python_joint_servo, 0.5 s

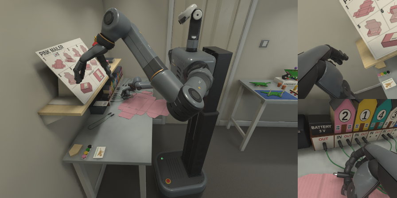R joints -19 23 0 111 8 -55 68, 475 -391 38, 28 35 -89, 64 -76 -11, 0, tips 17 33 107, 25 54 110, 6 45 64, -14 43 56. L joints 62 72 -22 117 74 -101 50, 556 241 523, 0 0 -100, -100 0 0, 96, tips 17 13 122, 29 -106 123, 6 -107 125, -18 -107 121. Torso joints 735. Base. Camera 428 817 743, -13 -85 -51, -99 15 0
right.servo_j([-0.329, 0.406, -0.003, 1.942, 0.144, -0.960, 1.179])
right.gripper.move(0.000)
right.move_thumb(0.017, 0.033, 0.107)
right.move_index(0.025, 0.054, 0.110)
right.move_middle(0.006, 0.045, 0.064)
right.move_ring(-0.014, 0.043, 0.056)
left.servo_j([1.084, 1.251, -0.379, 2.040, 1.295, -1.763, 0.869])
left.gripper.move(0.096)
left.move_thumb(0.017, 0.013, 0.122)
left.move_index(0.029, -0.106, 0.123)
left.move_middle(0.006, -0.107, 0.125)
left.move_ring(-0.018, -0.107, 0.121)
torso.move(0.735)
base.move(0.000, 0.000, 0.000)

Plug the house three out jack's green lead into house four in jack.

right.servo_j([-0.227, 0.279, 0.092, 1.837, -0.092, -1.093, 1.426])
right.move_thumb(0.019, 0.039, 0.105)
right.move_index(0.025, 0.049, 0.107)
right.move_ring(-0.013, 0.043, 0.056)
